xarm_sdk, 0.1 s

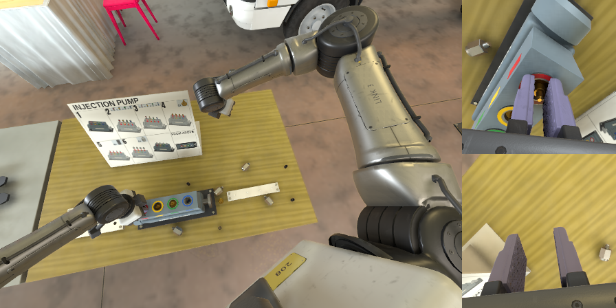R 553 -240 267, 24 -42 -87, -86 -51 0, 33. L 425 205 169, 0 0 -100, 100 -2 0, 14. Base. Camera 207 -32 790, 31 -21 -93, -57 -82 0
right.set_servo_cartesian([552.7, -240.1, 267.2, 180.0, -29.0, -59.6])
right.set_gripper_position(294)
left.set_servo_cartesian([424.7, 205.4, 168.8, 179.9, -0.3, 89.0])
left.set_gripper_position(124)
base.move(0.0, 0.0, 0.0)

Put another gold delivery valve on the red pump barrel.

right.set_servo_cartesian([552.8, -240.3, 267.3, 180.0, -29.0, -59.7])
left.set_servo_cartesian([425.0, 205.1, 169.0, 179.9, -0.1, 89.0])
left.set_gripper_position(226)
base.move(-0.2, 0.1, 0.0)
